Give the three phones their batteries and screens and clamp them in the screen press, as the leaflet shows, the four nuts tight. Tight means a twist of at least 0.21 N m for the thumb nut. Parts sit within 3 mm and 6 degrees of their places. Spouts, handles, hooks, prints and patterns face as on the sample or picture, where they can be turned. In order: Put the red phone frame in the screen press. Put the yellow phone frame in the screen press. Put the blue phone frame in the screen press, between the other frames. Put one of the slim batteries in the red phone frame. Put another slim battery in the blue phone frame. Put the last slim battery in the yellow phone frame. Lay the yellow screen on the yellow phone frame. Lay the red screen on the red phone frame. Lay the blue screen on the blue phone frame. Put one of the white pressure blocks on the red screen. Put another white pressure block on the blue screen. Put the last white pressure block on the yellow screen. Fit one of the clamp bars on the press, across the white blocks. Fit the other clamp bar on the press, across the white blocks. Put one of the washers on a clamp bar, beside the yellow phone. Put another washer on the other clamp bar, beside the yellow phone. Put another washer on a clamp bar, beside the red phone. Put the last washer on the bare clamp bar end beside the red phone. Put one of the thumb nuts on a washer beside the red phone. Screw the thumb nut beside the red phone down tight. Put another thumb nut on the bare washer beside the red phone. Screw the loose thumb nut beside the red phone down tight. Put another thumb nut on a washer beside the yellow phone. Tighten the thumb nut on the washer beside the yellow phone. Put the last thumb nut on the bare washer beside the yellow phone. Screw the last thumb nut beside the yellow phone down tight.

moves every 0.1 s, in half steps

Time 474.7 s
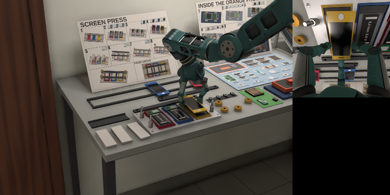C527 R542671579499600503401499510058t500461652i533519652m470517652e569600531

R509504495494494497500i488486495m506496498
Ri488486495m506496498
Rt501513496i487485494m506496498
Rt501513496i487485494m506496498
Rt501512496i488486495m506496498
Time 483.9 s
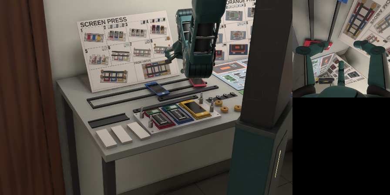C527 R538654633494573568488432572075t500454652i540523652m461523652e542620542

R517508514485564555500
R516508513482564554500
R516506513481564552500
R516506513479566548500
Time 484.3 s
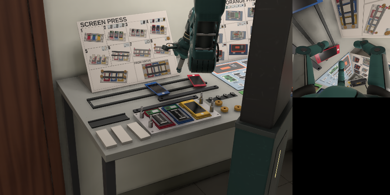C527 R541656635496579561547448571075t500454652i540523652m461523652e546618548

R516508513477568547500
R516508513475570543500
R516508513472570541500
R516508513470572537500
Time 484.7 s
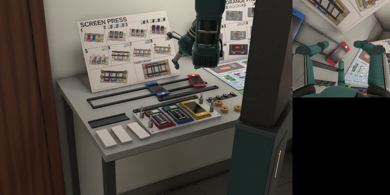C527 R545658638497589546589481542075t500454652i540523652m461523652e550616554

R516508513470574532500
R516508513472574530500
R515508513473576527500
R516510513473578523500
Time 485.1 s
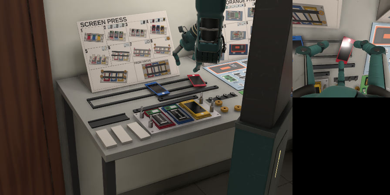C527 R548660640498596527599505489075t500454652i540523652m461523652e552613558

R516510513476580519500
R516512513480582515500
R516514511481582512500
R516514511485582511500
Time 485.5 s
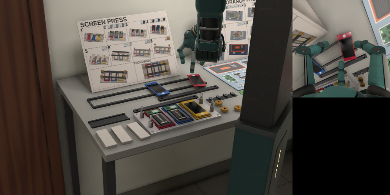C527 R552663642499599512575509435075t500454652i540523652m460523652e552613559

R514516511486584508500
R514520511485584506500
R514524511486574504500
R511530510489562500500
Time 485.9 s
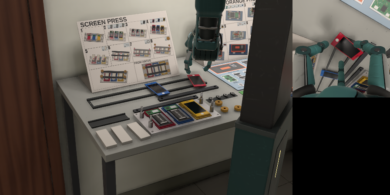C527 R555667644499600502528503404075t500454652i540523652m460523652e550612560

R507528506493538499500
R501522502497518499500
R499512498
R499506498
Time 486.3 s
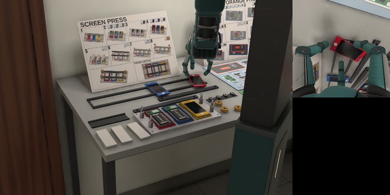C527 R555671645500600500515500401075t500454652i540523652m460523652e549611562

hold
hold
hold
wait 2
R499516498
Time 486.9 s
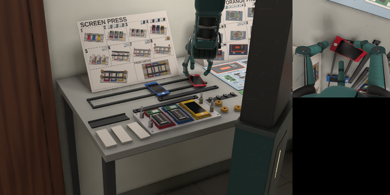C527 R555672645500600501515501401075t500454652i540523652m460523652e549612562

R499532498
R499532498
R500522500
hold
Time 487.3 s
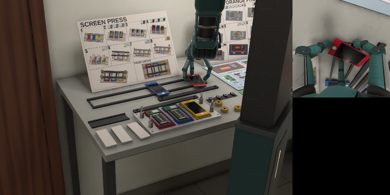C527 R555678645500600500515500401075t500454652i540523652m460523652e549611562

hold
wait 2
Rt500503500i498499500m502499500
Rt500508500i493496500m507496500
Rt500501500i499499500m501499500
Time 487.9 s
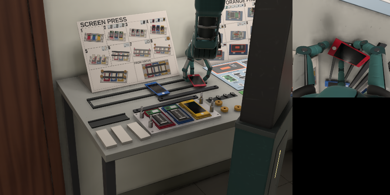C527 R555678645500600500515500401071t500457652i539522652m462522652e549611562

Rt500503499i494497499m505497499
Rt500505499i490494498m508495498
Rt500511497i484491496m514492496
Rt500509498
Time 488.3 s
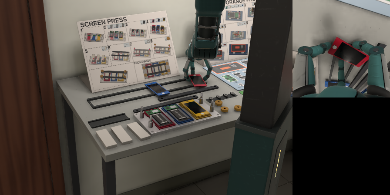C527 R556678645500600500515500401062t500462651i537521652m468518651e549611562

R497500499498500501500t500511498i481489495m513493497
R496498500
R496486500t500509498
R496470500
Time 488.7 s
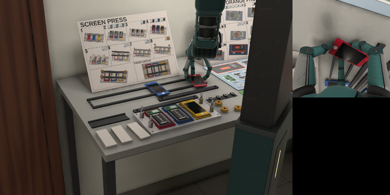C527 R555677645500600500515500401056t500466651i534520652m470517651e549611562

R499452498t500510498i482490495m514492496
R500440500500498500500
R500430500t500502500i486492496m515491495
R501438502500498500500t500491503i500500501m502499500
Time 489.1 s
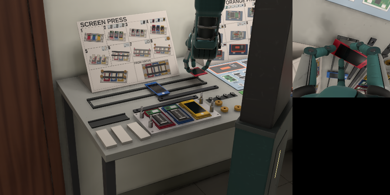C527 R555665645500600500516500401048t500475649i530517651m468518653e549611562

R500466500
Ri500500502m503498500
Rm504498499
R500500500i498499500 B500500500
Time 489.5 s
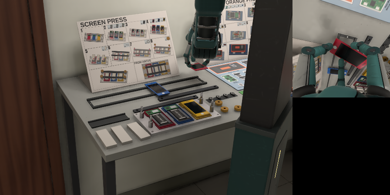C527 R555660645500600500517500401056t500466652i532519653m468518653e549611562

Ri497498500
Ri496498499m504498499
hold
R497496499i495497498
R496490500500496500500m505497498
